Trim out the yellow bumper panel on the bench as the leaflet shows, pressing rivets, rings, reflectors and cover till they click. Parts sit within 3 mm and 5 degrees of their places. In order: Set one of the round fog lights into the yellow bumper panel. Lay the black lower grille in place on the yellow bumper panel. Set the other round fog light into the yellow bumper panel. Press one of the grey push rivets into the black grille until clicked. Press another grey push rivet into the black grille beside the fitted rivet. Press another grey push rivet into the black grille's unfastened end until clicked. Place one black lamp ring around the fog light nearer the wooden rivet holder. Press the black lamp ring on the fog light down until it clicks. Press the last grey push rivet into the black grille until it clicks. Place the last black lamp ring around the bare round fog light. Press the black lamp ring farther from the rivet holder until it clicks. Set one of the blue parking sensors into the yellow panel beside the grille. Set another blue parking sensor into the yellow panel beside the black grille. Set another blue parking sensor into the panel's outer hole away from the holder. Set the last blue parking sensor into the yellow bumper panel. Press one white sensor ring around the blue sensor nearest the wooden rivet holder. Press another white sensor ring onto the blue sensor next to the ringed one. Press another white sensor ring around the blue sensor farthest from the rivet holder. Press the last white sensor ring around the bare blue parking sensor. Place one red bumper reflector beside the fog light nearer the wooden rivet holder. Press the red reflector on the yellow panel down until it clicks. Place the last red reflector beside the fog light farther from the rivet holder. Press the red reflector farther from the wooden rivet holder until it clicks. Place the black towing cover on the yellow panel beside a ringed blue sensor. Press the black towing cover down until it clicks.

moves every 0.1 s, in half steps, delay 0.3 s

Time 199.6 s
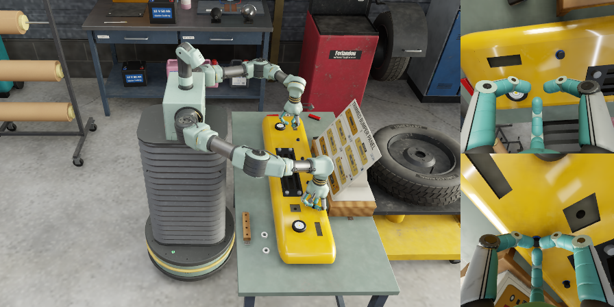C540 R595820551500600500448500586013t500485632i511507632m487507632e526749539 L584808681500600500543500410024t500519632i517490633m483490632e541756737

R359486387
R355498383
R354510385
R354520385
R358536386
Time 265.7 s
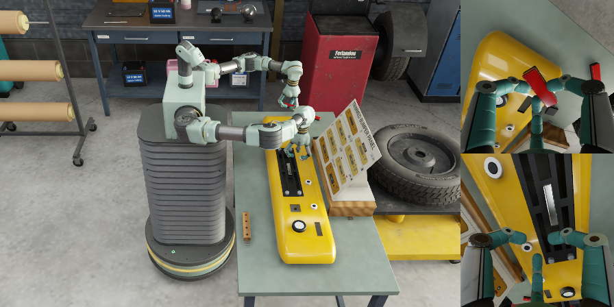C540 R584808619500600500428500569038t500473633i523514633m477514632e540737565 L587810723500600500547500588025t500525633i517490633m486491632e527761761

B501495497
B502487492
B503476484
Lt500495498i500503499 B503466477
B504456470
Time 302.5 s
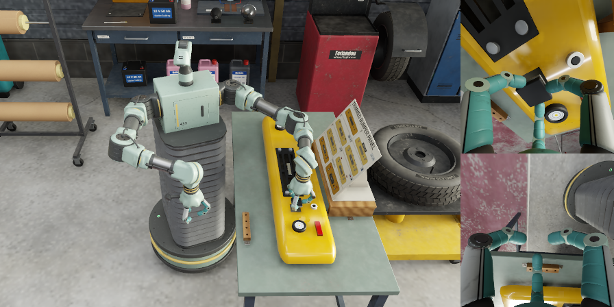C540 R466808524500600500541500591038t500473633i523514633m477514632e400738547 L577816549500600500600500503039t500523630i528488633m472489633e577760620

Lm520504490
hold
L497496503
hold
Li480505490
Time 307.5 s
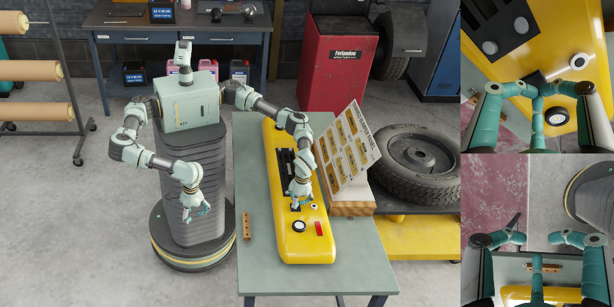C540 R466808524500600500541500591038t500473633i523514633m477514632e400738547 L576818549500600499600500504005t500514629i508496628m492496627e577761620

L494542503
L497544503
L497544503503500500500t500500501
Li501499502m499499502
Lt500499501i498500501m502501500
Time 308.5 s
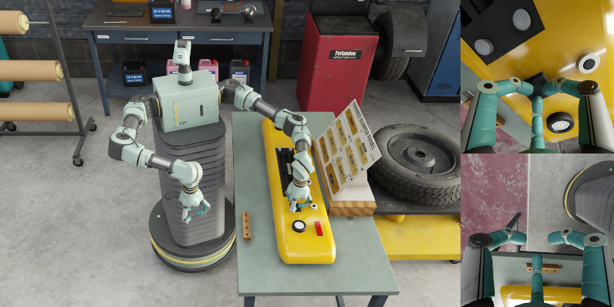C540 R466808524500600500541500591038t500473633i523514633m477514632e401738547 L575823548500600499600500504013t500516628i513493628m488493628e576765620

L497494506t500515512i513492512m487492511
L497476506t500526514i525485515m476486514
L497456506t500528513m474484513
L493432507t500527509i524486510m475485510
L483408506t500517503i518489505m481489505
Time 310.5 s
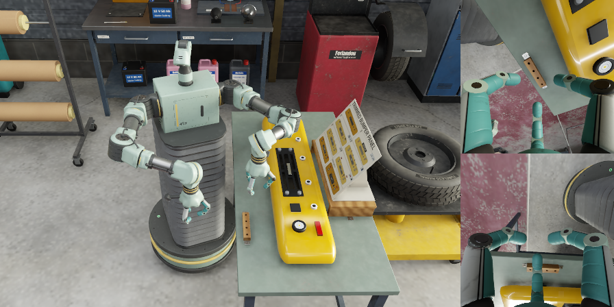C540 R466808524500600500541500591038t500473633i523514633m477514632e400738547 L530791548500600500600500504060t500538639i533481640m467481640e566748607

hold
hold
hold
hold
hold
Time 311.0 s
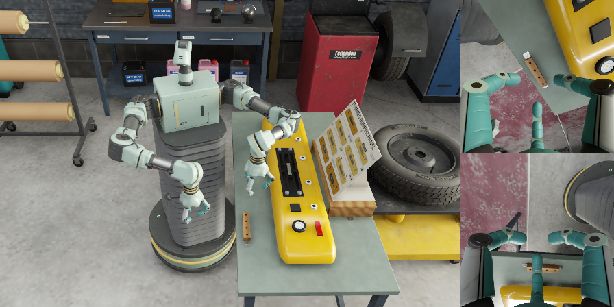C540 R466808524500600500541500591038t500473633i523514633m477514632e400738547 L529791548500600500600500504060t500538639i533481640m467481640e565748607

hold
hold
hold
hold
hold
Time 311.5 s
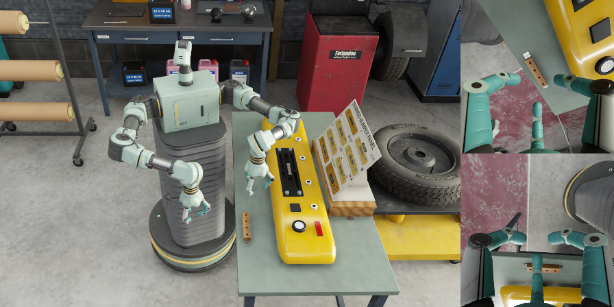C540 R466808524500600500541500591038t500473633i523514633m477514632e400738547 L529791548500600500600500504060t500538639i533481640m467481640e565748607

done
